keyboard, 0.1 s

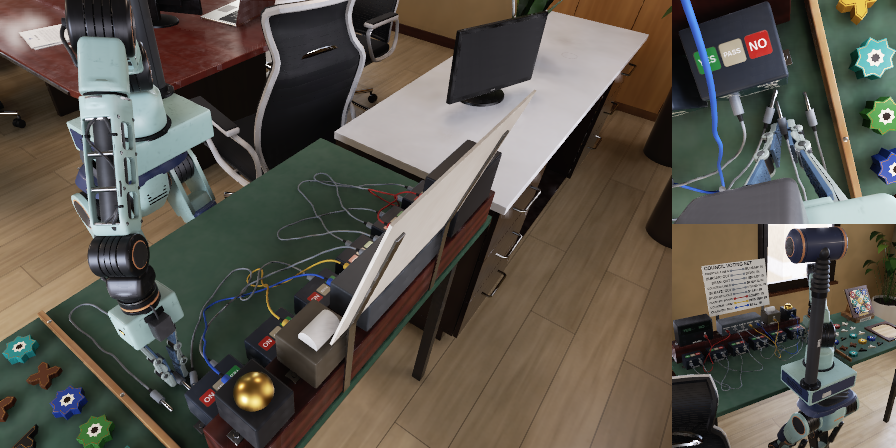R -275 811 476, 13 98 -12, -63 -1 -78, 12. Base. Camera 833, 2 67 74, 100 -3 0

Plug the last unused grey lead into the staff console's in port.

> a1 r6 w2 x12
